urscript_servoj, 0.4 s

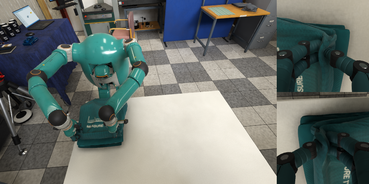R joints 111 38 -93 57 -68 87 40, 584 -118 106, -17 0 -99, -99 1 17, 1, tips 0 -7 145, 12 12 146, -12 11 146. L joints 111 35 -92 55 -69 88 39, 584 101 106, -17 1 -99, 98 -2 -17, 0, tips 0 8 143, 12 -9 146, -12 -10 146. Torso joints 440. Base. Camera 994 240 829, -70 2 -71, 8 100 -6
servoj([1.9319, 0.6650, -1.6236, 0.9981, -1.1823, 1.5171, 0.6965]) # right
rq_move(252) # right
set_thumb([0.000, -0.007, 0.145]) # right
set_index([0.012, 0.012, 0.146]) # right
set_middle([-0.012, 0.011, 0.146]) # right
servoj([1.9311, 0.6179, -1.6020, 0.9582, -1.1964, 1.5345, 0.6857]) # left
rq_move(255) # left
set_thumb([0.000, 0.008, 0.143]) # left
set_index([0.012, -0.009, 0.146]) # left
set_middle([-0.012, -0.010, 0.146]) # left
set_torso([0.440])
set_base([0.000, 0.000, 0.0000])

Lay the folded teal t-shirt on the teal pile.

servoj([1.9235, 0.6429, -1.6242, 0.9518, -1.1831, 1.5219, 0.6713]) # right
rq_move(255) # right
set_thumb([0.000, 0.023, 0.125]) # right
set_index([0.012, -0.011, 0.134]) # right
set_middle([-0.012, -0.011, 0.135]) # right
servoj([1.9227, 0.5928, -1.6031, 0.9078, -1.1960, 1.5421, 0.6600]) # left
set_thumb([0.000, -0.018, 0.127]) # left
set_index([0.012, 0.013, 0.135]) # left
set_middle([-0.012, 0.012, 0.134]) # left
